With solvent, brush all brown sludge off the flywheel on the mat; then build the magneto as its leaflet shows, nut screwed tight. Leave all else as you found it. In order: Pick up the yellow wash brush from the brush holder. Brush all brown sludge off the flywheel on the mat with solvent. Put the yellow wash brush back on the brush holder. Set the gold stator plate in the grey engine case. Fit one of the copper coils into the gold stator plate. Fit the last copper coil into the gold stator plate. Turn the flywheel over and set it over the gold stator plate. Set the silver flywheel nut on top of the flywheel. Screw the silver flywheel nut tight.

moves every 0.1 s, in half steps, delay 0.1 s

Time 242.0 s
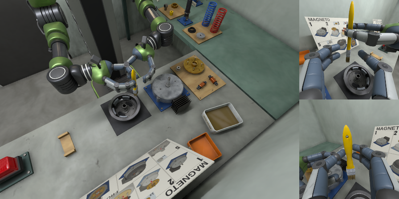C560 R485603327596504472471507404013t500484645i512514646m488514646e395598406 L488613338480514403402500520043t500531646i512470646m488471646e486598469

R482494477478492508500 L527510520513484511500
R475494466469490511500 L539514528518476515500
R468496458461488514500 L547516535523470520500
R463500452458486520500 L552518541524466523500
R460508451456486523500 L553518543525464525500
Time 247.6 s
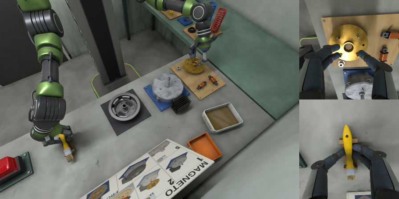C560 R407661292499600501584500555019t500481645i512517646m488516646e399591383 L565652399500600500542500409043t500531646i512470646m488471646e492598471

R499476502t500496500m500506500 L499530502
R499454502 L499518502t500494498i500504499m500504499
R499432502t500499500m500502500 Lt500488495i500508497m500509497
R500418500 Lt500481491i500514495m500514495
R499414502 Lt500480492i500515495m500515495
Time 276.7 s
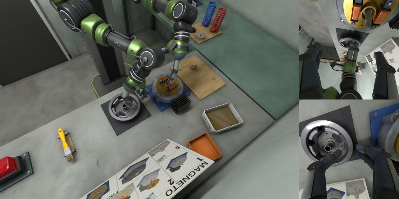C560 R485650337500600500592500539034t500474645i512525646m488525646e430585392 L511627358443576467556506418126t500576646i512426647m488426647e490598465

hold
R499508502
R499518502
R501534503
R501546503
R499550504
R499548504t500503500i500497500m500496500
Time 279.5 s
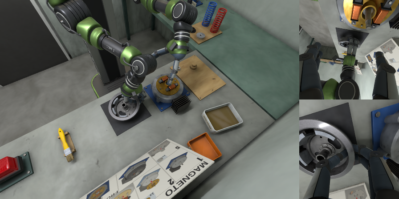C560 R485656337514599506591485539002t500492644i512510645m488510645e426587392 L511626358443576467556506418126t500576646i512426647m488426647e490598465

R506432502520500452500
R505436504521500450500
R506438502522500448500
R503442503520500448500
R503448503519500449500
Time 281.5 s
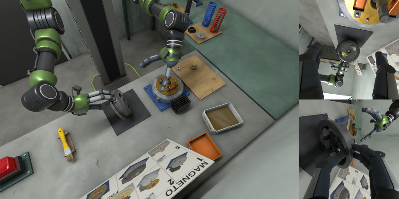C560 R458636325587533537530406514009t500490645i512516646m488516647e396594391 L502633352442575468556508418126t500576646i512426647m488426647e490597463

R424572475501500504500 L386566436
R434580478 L388566437498500499500
R444586483500500506500t500519490i500479493m500477492 L392564438
R461582491t500512494i500481493m500478492 L406558447496502499500
R478572501503498505500 L427546461
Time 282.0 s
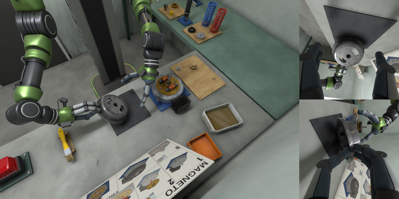C560 R442647317588531536528405513006t500495642i512518647m488518647e392592384 L480645339443576469556509418126t500576646i512426647m488426647e487596457

R494550506t500515492i500483494 L451530475
Rt500520489i500487496m500484495
Rt500523487i500489496m500486495 L489506496
hold
hold
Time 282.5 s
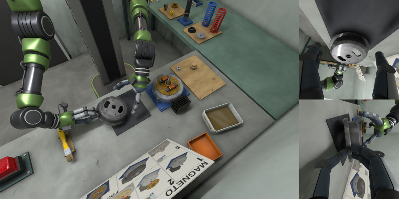C560 R439654317588531537528405512006t500490645i512512645m488512646e391590379 L472650335443575468556508417126t500576646i512426647m488426647e485595452

hold
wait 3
L503500505
Rt500524486m500487496
hold
hold
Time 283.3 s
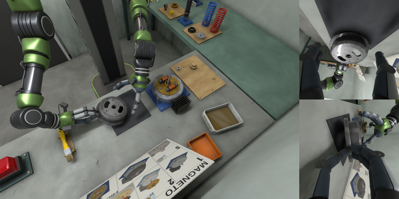C560 R439654317588531537529405513006t500490645i512512645m488512646e391590379 L472650335443575468556508417126t500576646i512426647m488426647e485595452

hold
L496506501498500499500
L489512496498498499500
Rt500525485i500490497m500488496 L477524492496496499500
L470532488496494499500
L468538487
L471536486496496499500t500495500i500504500m500504500
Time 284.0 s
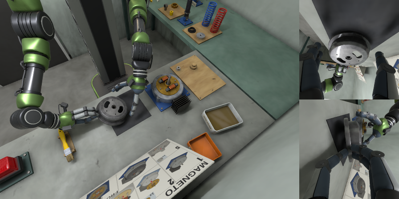C560 R439654317588531537529405513006t500490645i512512645m488513646e391590380 L469653333444575466557506418126t500576646i512426647m488426647e484595452

L477530488i500505500m500505500
L484522490i500505500m500505500
Lt500496500i500504500m500505500
Lt500496500i500504500m500505500
L499502502t500496500i500504500m500499500
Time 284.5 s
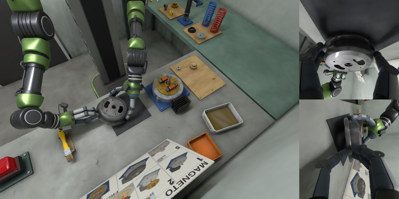C560 R439654317588531537529405513006t500490644i512512645m488513646e391590379 L465659331445575464559505419120t500570646i512432647m488432647e483594449

Lt500497501i500503501m500504501
Rt500525484m500488497 Lt500487503i500510503m500513503
Lt500493502i500506502m500509502
Lm500509502
L499502502500500500500t500493502i500506501
Lt500491502m500510502
R508506509 L497502501t500490502i500507501m500511502
R509506510 L496500501
L494500500t500488502i500508501m500513502
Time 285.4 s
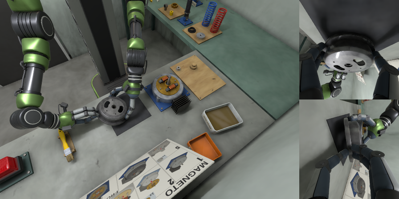C560 R439654317588532537529405513005t500491644i512513646m488514646e391590379 L465659331445575464559505419115t500566646i512436647m488433647e483594448

R511504510 L492498499500500500500t500487503i500509502m500514503
R513502511502500501500 L494494500501500498500t500485503
R515500513503500497500 L497486501503500492500t500484503i500509502m500515503
R518498515506498489500 L501474503506500487500
R521496518510498484500 L504462506509500480500t500481503m500517502
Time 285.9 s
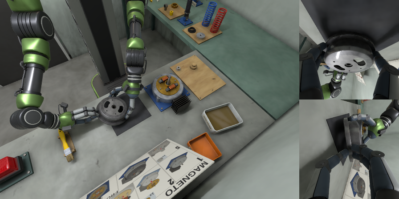C560 R439654317588531537528405512005t500491643i512513646m488514646e391590379 L465658331446577465559505419113t500567646i512439648m488434647e483594448

R523492518513498479500 L506448506511500474500
R525488519515500475500 L507438504511500472500t500479503i500502500m500519502
R527486520515500473500 L507434504512502470500i500508501m500518503
R529488520515500473500 L505434504512502470500t500479503i500509501m500519503
R529488520515498473500 L505434504512502470500t500478503i500510501m500520503
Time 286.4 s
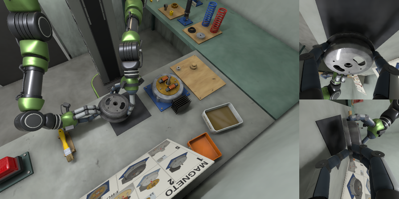C560 R442652319591515539514401505005t500492643i512513646m488514647e391588376 L468652333460587473560503420110t500566646i512443649m488434646e481594448

R531488521515498475500 L504436501511502472500t500476503i500510501m500521503
R527490520513498481500 L499446502508502477500
R523492518509498486500 L498456499506502483500t500475503i500512501m500522503
Lt500474503i500513501m500523503
L492478497
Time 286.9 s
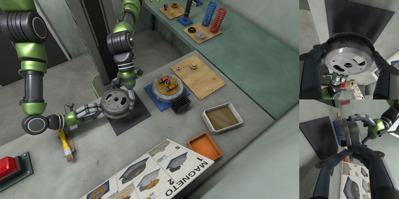C560 R445649320592496539497400497005t500492643i512513646m488514647e391584369 L470644335476595481560499420110t500565646i512444649m488434646e480593446

hold
R513502511
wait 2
R522496516 L498480499
R533488520503498503500 L509470503498502499500
R556474529506498502500 L532454513501502498500
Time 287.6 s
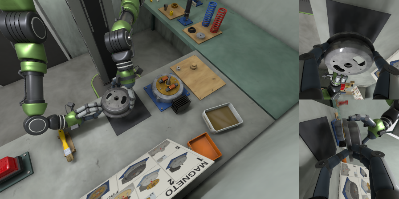C560 R446648321592494539495400496005t500492643i512513646m488514647e391584369 L471642335478596482560499420109t500565646i512444649m488434646e479593445

R576460538506498500500 L550440521501502498500
R594452546507496498500 L568432529503500499500
R603450551 L577430534503498499500
R611454554504492499500 L584438539
R614462555503492503500 L590446541500496500500
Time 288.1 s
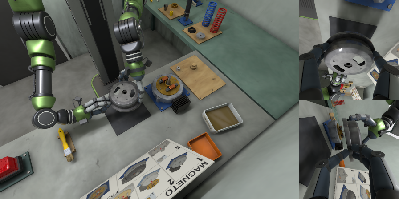C560 R458641325591491540494400493005t500492643i512513646m488514647e395589379 L482634340480597485561500421109t500565646i512444649m488434646e482593447

R621468555503490503500 L593454544498494499500
R623472556501490504500 L595460544498492499500
R622478558501490504500 L596466547497494501500
R621484560499490504500 L596470547496494501500
R623490562499490504500 L595478549496494501500
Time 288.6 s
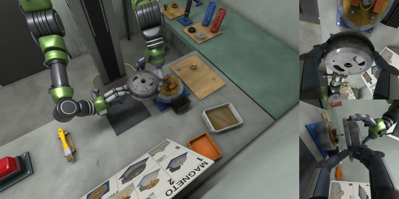C560 R478634334589491544494401491005t500492643i512513646m488515647e401591384 L502627349482597486565501424109t500565646i512444649m488434646e487595453

R620496564 L595484549
R618500563499492504500 L593488548496496501500
R612502561 L588492544
R594502553499494504500 L572490537497498501500
R572502543 L551490525
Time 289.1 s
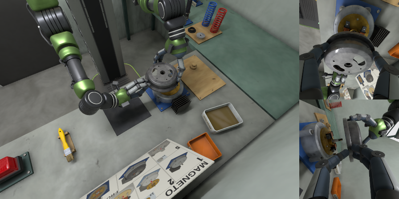C560 R499633343587491548495401491005t500492643i512513646m488515647e409590385 L522625359483597485568501427109t500565646i512444649m488434646e490596458

R548502533 L525490513
L508490503496500501500
hold
L491490495
hold
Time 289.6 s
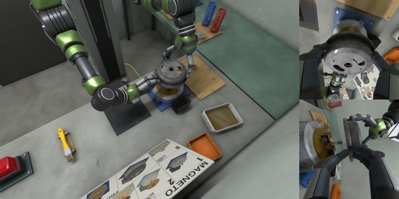C560 R507633347587491549495401491005t500492643i512513646m488515647e412589385 L530626363483597485569501427109t500565646i512444649m488434646e492596459

hold
R510504514498498506500 L489492494
R510506514 L489496494
R508510513497498508500 L487502494495500503500
R508516513 L487510494494500504500
R508524513497496508500 L487516494
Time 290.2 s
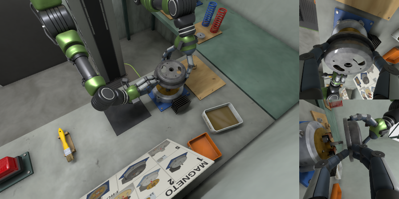C560 R507634347587493549496400492005t500492643i512514646m488515647e412589385 L530627363483597484569501428109t500565646i512444649m488434646e491596460

R508530513 L489522494494502504500
R509536511 L490528492
R510540514 L490532492
R510542514 L490532492
R510544514t500519489i500492498m500490498 L489530494
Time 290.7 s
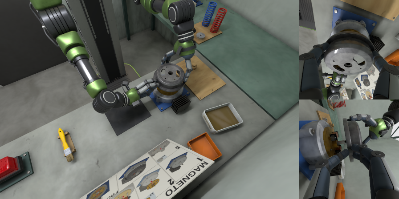C560 R506640347587494549498400492005t500492643i512514646m488515647e414588383 L530633363481597484569501427109t500565646i512444649m488434646e491597461

R510536514t500507497i500497500m500496500 L489522494
R510528514t500499500i500501500m500501500 L489514494
R507516511t500498500i500502500m500502500
R499510508t500498499i500505500m500505500 L489498494
R489504501 L491498495
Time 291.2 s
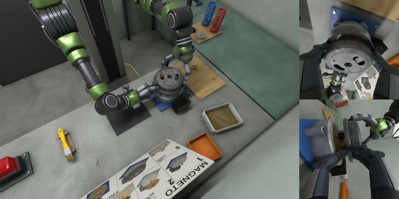C560 R506646347587495550498400492008t500488644i512512645m488513645e417585378 L529638363481597483569501427109t500565646i512444649m488434646e490597462

R477504494i500506502m500506502 L492500493
R465502486m500505502 L492506493
R453500478i500500501m500501501 L491510495497500501500
R441496470t500498501i500499500m500499500 L491514495
R428490463t500496502i500499500 L491518495
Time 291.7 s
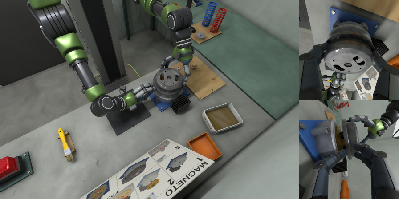C560 R502646345586496550499400493014t500487643i512518647m488520647e415585378 L529640363481597483569501427109t500565646i512444649m488433646e490597462

R417486457t500495502 L492520493
R414482454 L490520492
R425482460t500497501i500501500 L490514492
R443486470 L490508492
R465492484 L490504492
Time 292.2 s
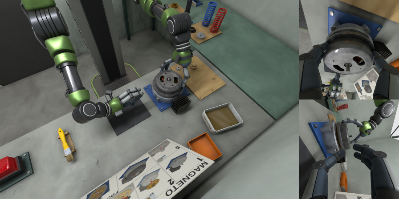C560 R487643336586496550500400493019t500482645i512518647m488519647e409586376 L530644363481597483569501427109t500565646i512444649m488433646e490597463

hold
hold
hold
Lm500525504
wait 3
R497502497
R495502496
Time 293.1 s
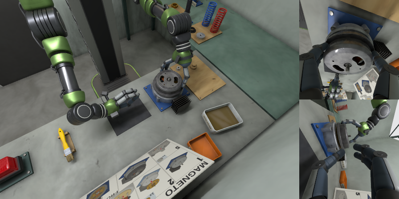C560 R484642335586496550500400493020t500481645i512518647m488519647e407586376 L530644363481597483569501427109t500564646i512443648m488432646e490597463

hold
hold
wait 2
L494498498t500488502i500507501m500513503
L501494503500500500500t500499500i500500501m500500501
L503486503t500501500i500498500m500499500
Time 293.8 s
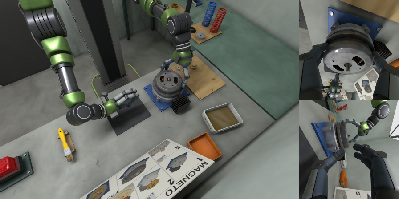C560 R484642334586496550500400493020t500481645i512518647m488519647e407586375 L530644363480597483569501427110t500564646i512443648m488432646e490597463

L504476506t500503500i500498500m500498500
L507460511500498500500t500504500i500497500m500497500
L511448516500494500500t500496501i500498499m500505502
L517446525504484499500t500485502i500506500m500514503
L519448532506474500500t500474502i500515501m500522504
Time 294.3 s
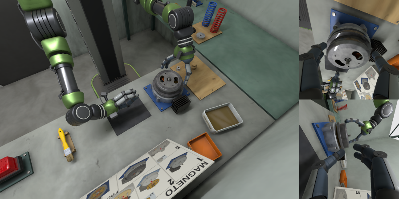C560 R483642334586496550499400493020t500481645i512518647m488519647e407586375 L531638364481597483570501428113t500565646i512439648m488431647e490597463

L519460538508464501500t500499498i500501498m500504499
L518472542510458501500t500499498i500504498m500505498
R499500502 L516486546511454499500t500496498i500506498m500504498
L516496546511452499500i500510499m500508499
L516508546511450499500t500490500i500512500m500510500
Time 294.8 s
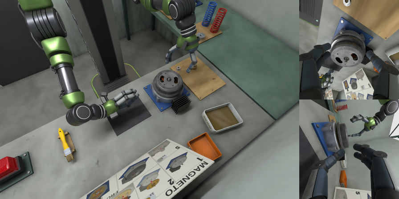C560 R484642334586496550499400493020t500481645i512518647m488519647e407586375 L535631372485598484585505448084t500550646i512451647m488447647e490597464

L516518546511450499500t500489500i500512500m500511500
L514526545511450497500t500489500i500512500m500511500
L514532547511450497500t500488500i500512500m500511500
L514532545512450496500t500488500i500512500m500512500
L514532545512450496500t500487500i500512500m500512500
